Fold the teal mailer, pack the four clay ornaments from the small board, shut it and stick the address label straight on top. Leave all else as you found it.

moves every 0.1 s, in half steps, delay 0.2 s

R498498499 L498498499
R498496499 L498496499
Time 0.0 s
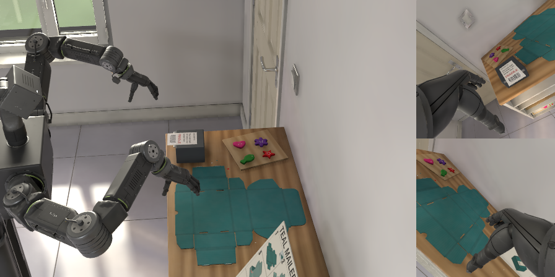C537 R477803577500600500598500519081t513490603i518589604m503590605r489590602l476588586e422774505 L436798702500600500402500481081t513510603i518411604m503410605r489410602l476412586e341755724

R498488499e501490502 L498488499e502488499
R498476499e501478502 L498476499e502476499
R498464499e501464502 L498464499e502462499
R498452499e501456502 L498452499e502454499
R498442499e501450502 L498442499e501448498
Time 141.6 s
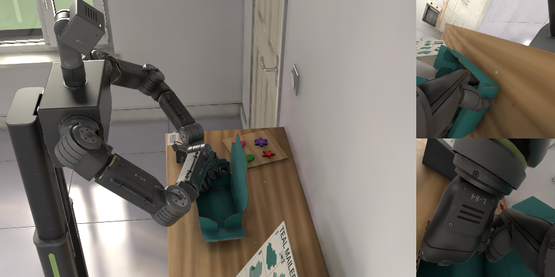C537 R506839633514599493547500588000t518537568i515538604m505536562r492534556l481532550e471786543 L492849635526595519502480598006t514465604i518447605m503447604r490452602l477449592e442780706

R498464494i499505502 Lt501468480i498521491
R498460499i500501500 Lm500504498
R499464502i500498499 Li495520491
R497476503 Li492517493
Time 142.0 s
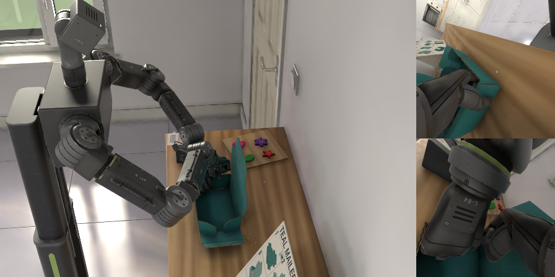C537 R507834632514599493547500588000t518537568i514543605m505536562r492534556l481532550e472784541 L492848635526595519502480598004t516465604i525448605m504449603r489452602l477450592e442780706

Lr501505498
Ri500501501 Li495519492
R499498498
hold
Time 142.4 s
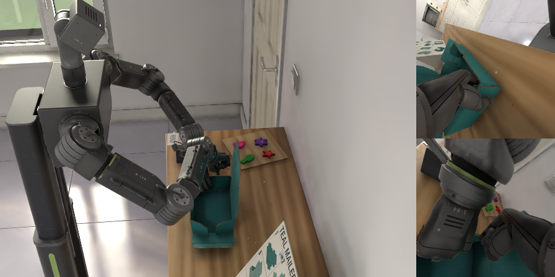C537 R506832632514599492547500588000t518537568i515539604m505536562r492534556l481532550e473783542 L491849635526595519502480598004t513464604i518447605m504448603r489450602l477450592e442780706

R498496492 Lt502469481i500521491
R489484463500498500500
R481470428500494500500e499478423
R470468394501484502500
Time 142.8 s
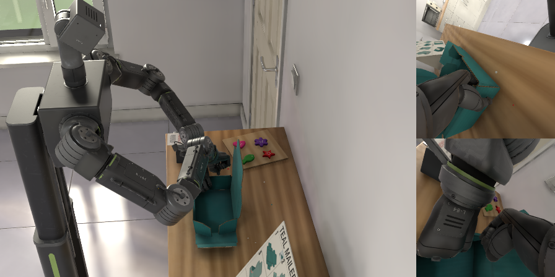C537 R506831631514599493547500588000t518537568i515540605m505536562r492534556l481532550e473783540 L492849635526595519503480598004t512464604i517447605m504448603r489451602l477450592e442780706

R458474375501472504500
R449482367502464506500
R447486365502462506500
R447486367500462508500
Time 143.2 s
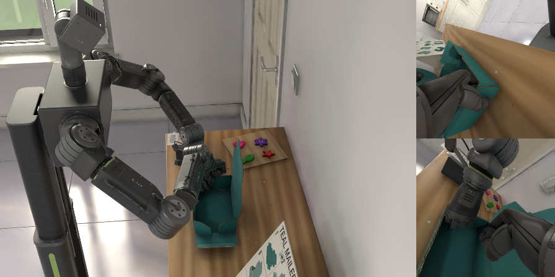C537 R500826611514599495534500594000t518537568i515540605m505536562r492534556l481532550e470777519 L492849635526595519502480598004t512464604i518447605m504448603r489451602l477450592e442780706

R450490369500464506500
R462504376500472506500
R478516388501482504500
R489518424
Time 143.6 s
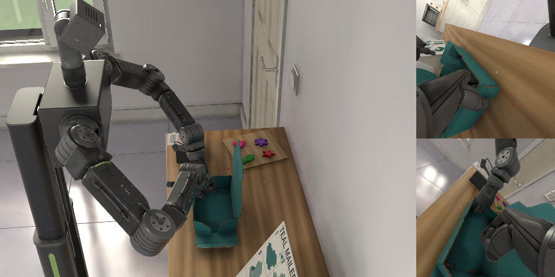C537 R492825589512599498514500599000t518537568i515540605m505536562r492534556l481532550e461767498 L492849635526595519502480598004t512464604i518447605m504448603r489451602l477450592e442780706

R495512462
Lt503469481m500505498r501507497
hold
R498498501
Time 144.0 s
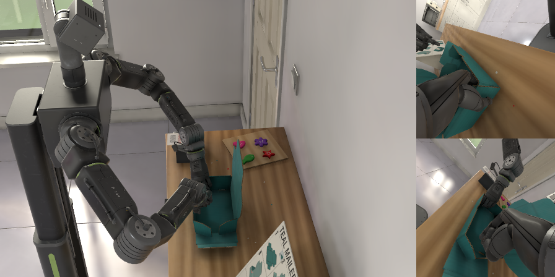C537 R491827579511599499510500599000t518537568i515540605m505536562r492534556l481532550e456763492 L492849634526595519502480598004t513464604i518447605m503448603r489451602l477450592e442780706

hold
Rt500500506i499507502
Rt498493525i497523504
Rt496472536i498536502
Rt495457529i499536499l501501500
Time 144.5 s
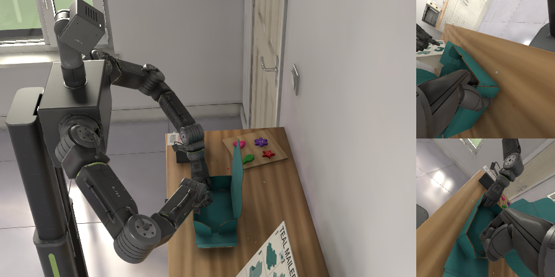C537 R491827579510599499510500599000t518537571i514544606m505536562r492534556l481532550e456763492 L492849634526595519502480598004t513464604i518447605m503448603r490451602l477450592e442780706

Rt497461514i500529496
Rt499475501
Rt500489498
hold
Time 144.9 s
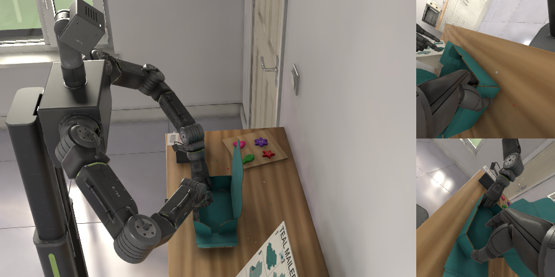C537 R491827579510599499510500599051t513497605i512584605m505536562r492534556l482533550e456763492 L492849634526595519502480598004t513464604i518447605m503448603r490451602l477450592e442780706

hold
Lt504470482
R498500501t500502501i500493502
R499506498t500504501i500491501
R501512498500502500500t500505501i500492501
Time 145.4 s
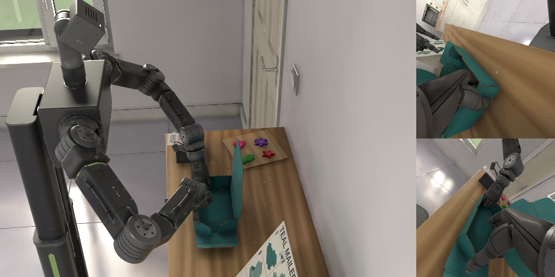C537 R491827579510599499510500599060t513490603i512589604m505536562r492534556l482533550e456763492 L492849634526595519502480598004t513464604i518447605m503448603r490451602l477450592e442780706

R503518495500506500500t499505501i500495500
R503520495500508500500t500503500i500495500
R504524493500510500500t500502500i500494500
R504526493500508500500t500502499i500495500e501506504
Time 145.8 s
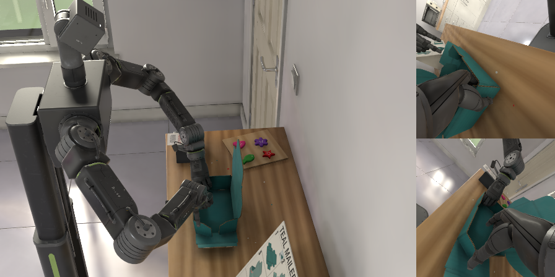C537 R492829578510599499512500599050t512495605i512579605m505536562r492534556l482533550e455764492 L492849634526595519503480598004t513464604i518447605m503448603r490451602l477450592e442780706

R505526494500508500500t500503499i500495500
R503524497t500505500i500494500
R501522498t500506500
R500520500t500506500i500495500
